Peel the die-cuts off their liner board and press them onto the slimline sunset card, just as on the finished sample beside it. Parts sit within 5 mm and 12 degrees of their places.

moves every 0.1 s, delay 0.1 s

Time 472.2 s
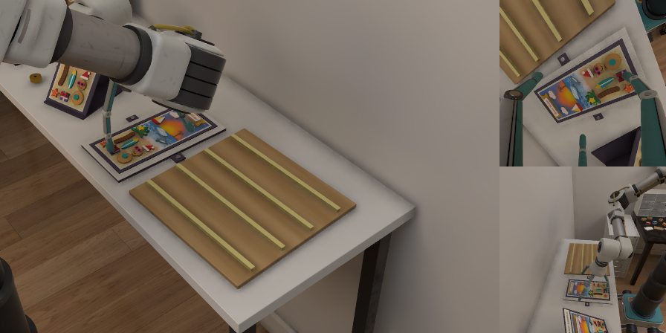C541 R447723546516598513407510536175t500404700i584548700m417548700e476635456

hold
R498505499i501503500
hold
hold
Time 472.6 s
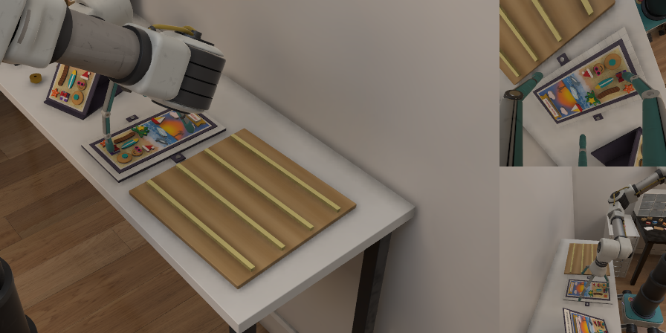C541 R447723546515598513407510536175t500404700i583547700m417548700e476635457

Ri501504499
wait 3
R498503499
R498501499i502504499
R499500499i502505499
R499499500
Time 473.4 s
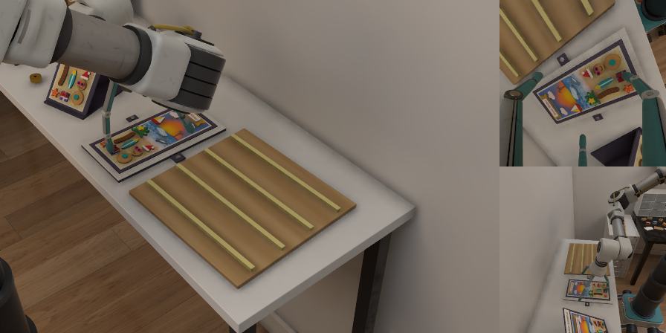C541 R447723546516598513407510536175t500404700i583548699m417548700e476635456

R499497500
R498495500i501501500
R499494500
R499494500i499498501
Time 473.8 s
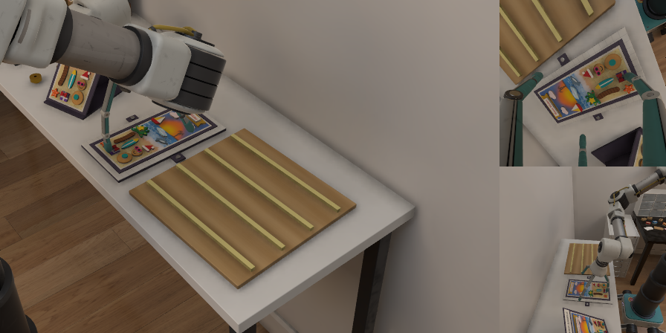C541 R447722546517598514407511536175t500404700i585552699m417548700e476635456

R501492502i498497501
R503491503i498497501
R505493505i499498500
R506497506
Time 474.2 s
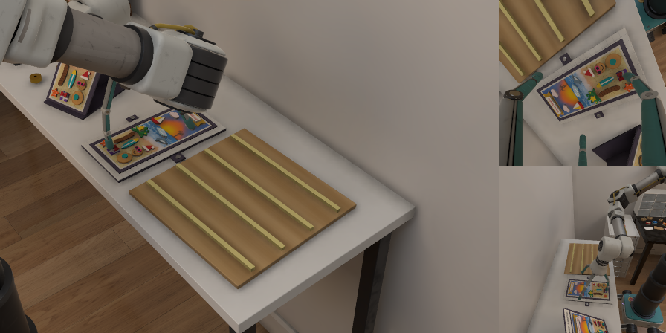C541 R448720546518597514407511536175t500404700i584549700m417548700e477634456

R504500505
R502502503
R500503501
hold
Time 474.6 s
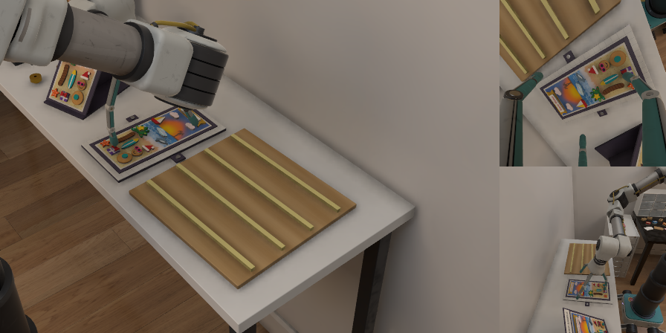C541 R450720548517597514407511536175t500404700i583548699m417548700e477633457

R499502500
hold
hold
hold
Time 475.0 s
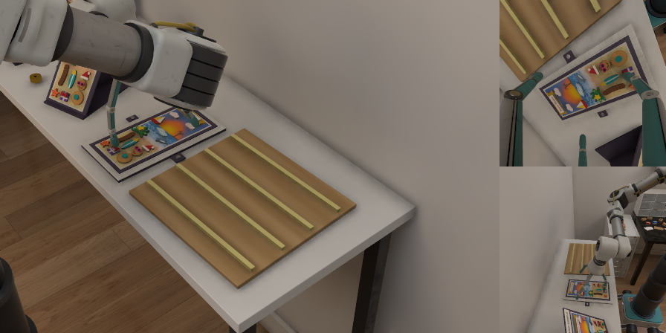C541 R450721548518597514407511536175t500404700i583548699m417548700e477634457

R498500500
hold
hold
R499500500
R499501500
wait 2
R499501500i501500500
hold
R499502500
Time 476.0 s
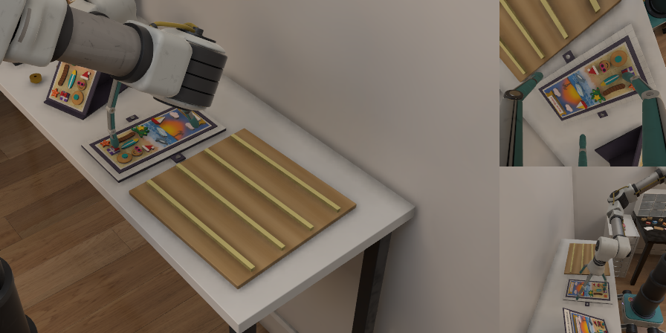C541 R450721548517598514407511536175t500404700i583548700m417548700e477634457

hold
hold
Ri501501500
R499503500
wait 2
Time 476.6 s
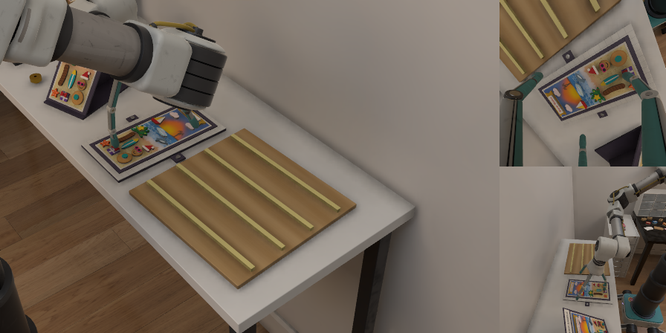C541 R450721548516598514407510536175t500404700i583548700m417548700e477634457

hold
hold
R499503499
Ri501502499
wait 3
R499504499
hold
hold
R498505499
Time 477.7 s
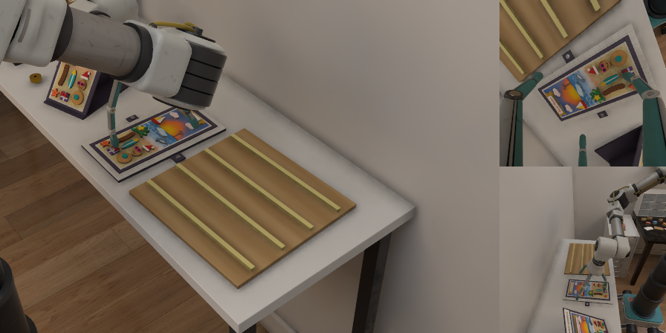C541 R450722548516598513407510536175t500404700i583548699m417548700e477634457

hold
R498505499i501502500
hold
R499505499
Ri502503500
R499504499
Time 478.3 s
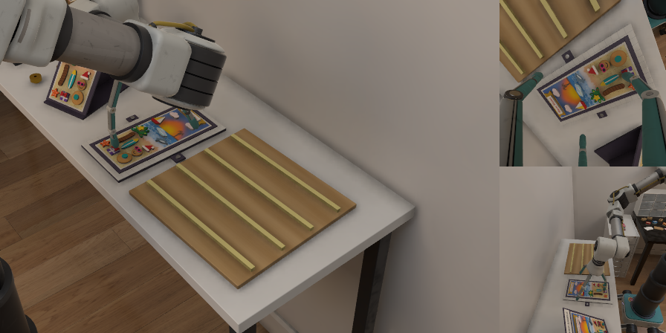C541 R450722548515598513407510536175t500404700i583548700m417548700e476634457

R499502499
R498501499i502503499
R498500499
R498499499
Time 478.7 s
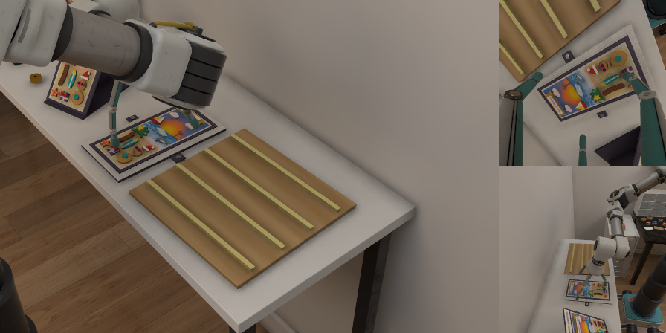C541 R450722548516598513407510536175t500404700i583548700m417548700e477634457

R499498499
R499496499
R497495499e504496500
R490495494i501500499
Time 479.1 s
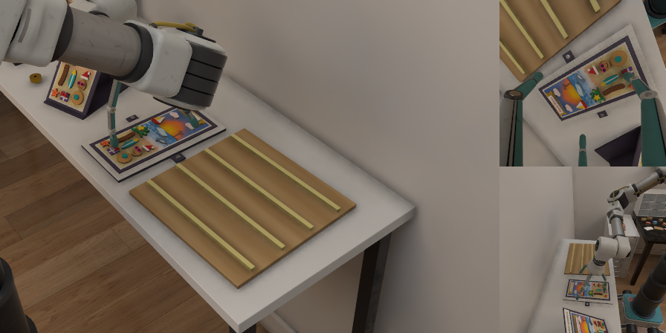C541 R450721548517598514407511536175t500404700i585550699m417548700e477634457

R483496489i499498500
R482500488
R485503490
R491506494
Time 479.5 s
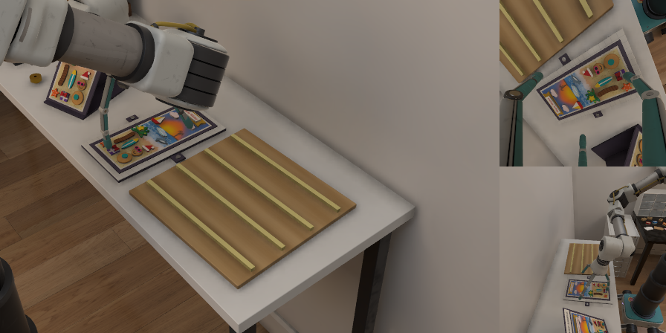C541 R445720545518597514407511536175t500404700i584549699m417548700e477634456

R496507498
R498506500
R499504501
R500502501
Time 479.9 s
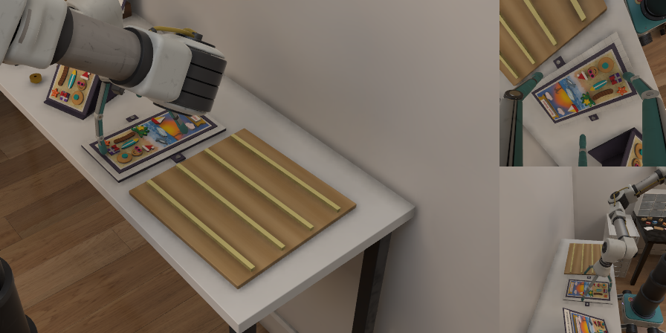C541 R444723544518597514407511536175t500404700i584548699m417548700e476635456

R501500502
hold
R501499502
hold
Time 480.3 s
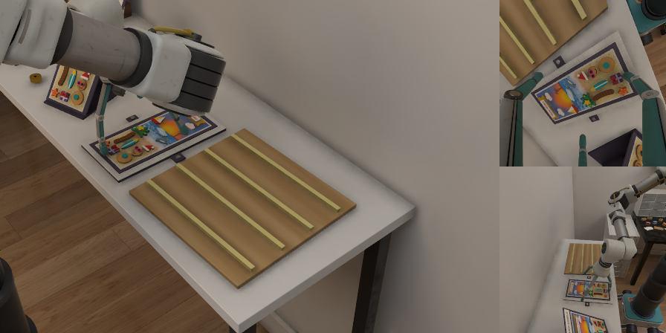C541 R445723544518597514407511536175t500404700i584548699m417548700e476635456

R500499501
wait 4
R499500500
R500500501
hold
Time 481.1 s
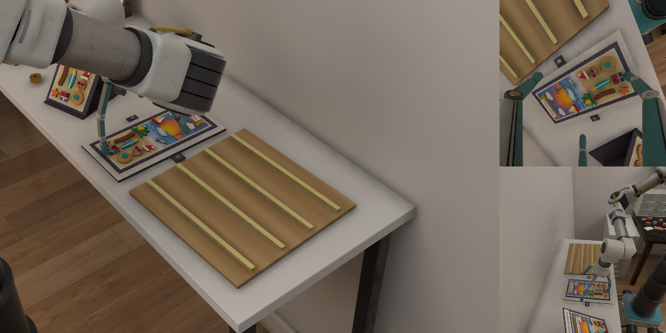C541 R445723544518597514407511536175t500404700i584548699m417548700e476635456

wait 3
Ri499499501
hold
hold
R498500501
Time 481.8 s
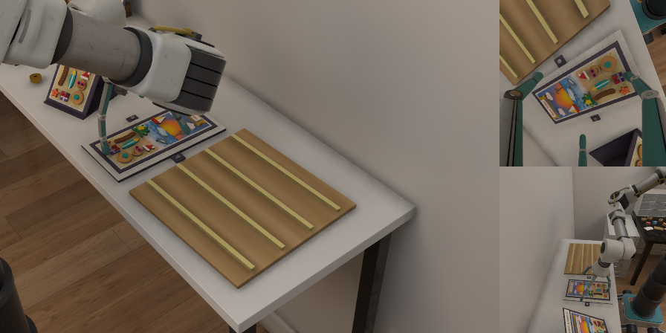C541 R445723545517597514407511536175t500404700i584548700m417548700e476635456

hold
Ri498499500
hold
R499499500
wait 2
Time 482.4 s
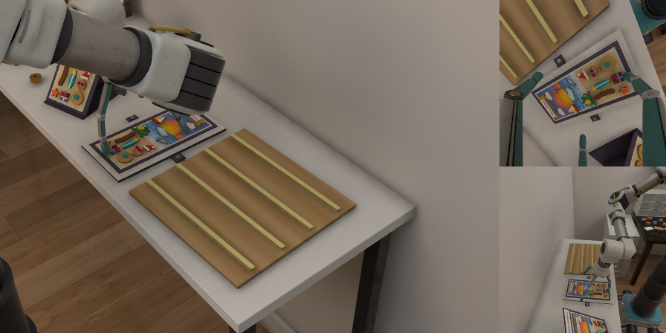C541 R445723545517597514407511536175t500404700i584548699m417548700e476635456

R500499501
Ri499500501
hold
R499498501i498500501
R498495500
R499490499i497499501
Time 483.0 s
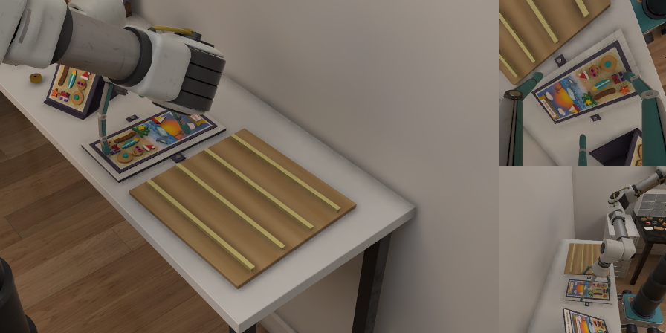C541 R445723545517597514407511536175t500404700i584549699m417548700e476635456

R501486500
R511486503i501500500
R525491507
R530498508
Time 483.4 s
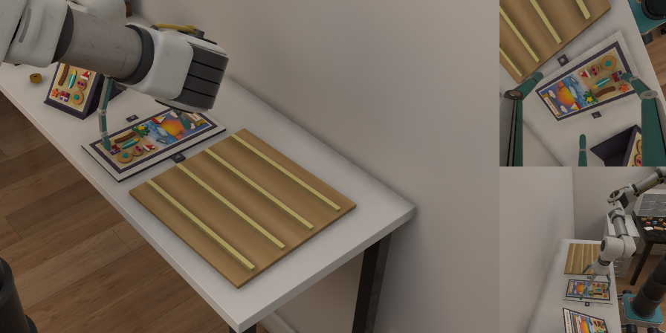C541 R447719545518597514407511536175t500404700i583548700m417548700e478633456

R523507506
R512511503
R503512501
R499508502
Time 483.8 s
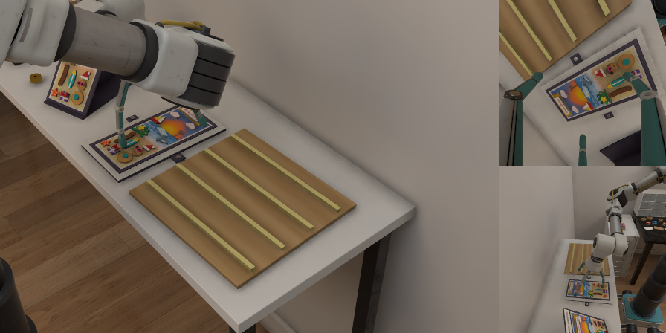C541 R455721547517597514407511536175t500404700i584549700m417548700e479633455

R498504503
R498501505
R498500505
hold
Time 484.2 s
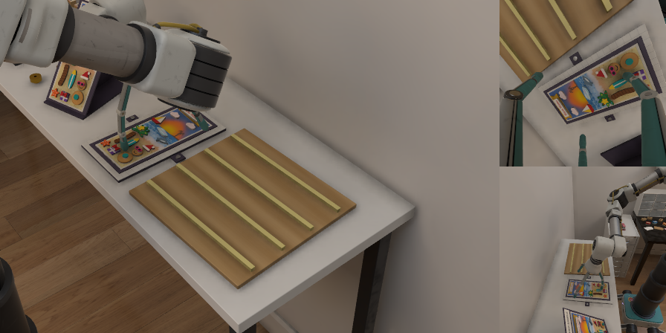C541 R454723548517597514407511536175t500404700i584548700m417548700e478633456

R498499503
hold
Ri498501500
hold
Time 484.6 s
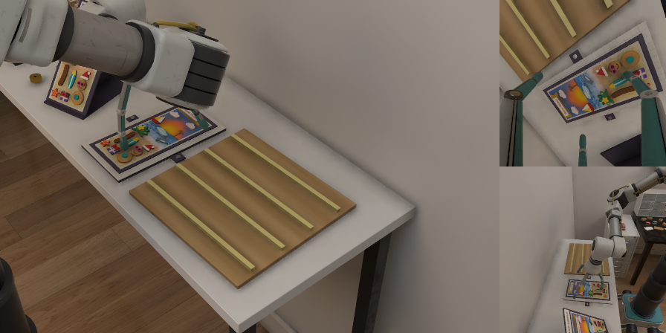C541 R454723549517597514407511536175t500404700i585547699m417548700e478633457

Ri497501500
R499499500
R499497500i497501500
R499494499
R499487499i497502501
R499481499i500501501
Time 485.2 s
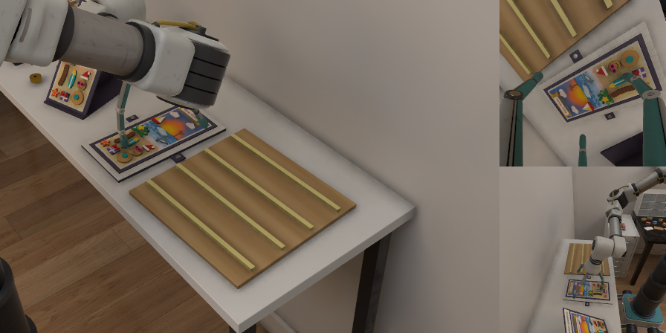C541 R454722549518597514407511536175t500404700i582549699m417548700e478633456

R498479497499500501500i501500500
R498479494498500502500
R496473488496500504500i501499500
R495465482495500506500e517483493
